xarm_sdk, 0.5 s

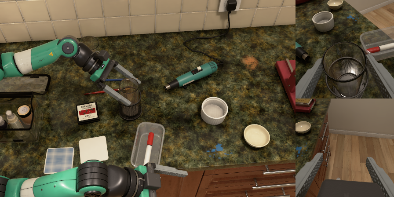R 535 -200 1111, 84 0 -54, 0 -100 0, 80. L 425 171 1032, 74 -35 -57, -42 -91 0, 77. Base. Camera 422 -465 1896, 5 57 -82, 100 -9 0
right.set_servo_cartesian([534.9, -199.6, 1111.0, 180.0, -57.5, 0.0])
right.set_gripper_position(850)
left.set_servo_cartesian([425.0, 170.6, 1032.4, -180.0, -55.0, -25.1])
left.set_gripper_position(818)
base.move(0.0, 0.0, 0.0)

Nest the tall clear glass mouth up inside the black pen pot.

left.set_servo_cartesian([411.8, 176.8, 1040.3, -179.9, -55.1, -25.2])
left.set_gripper_position(850)
base.move(-0.1, 0.0, 0.0)
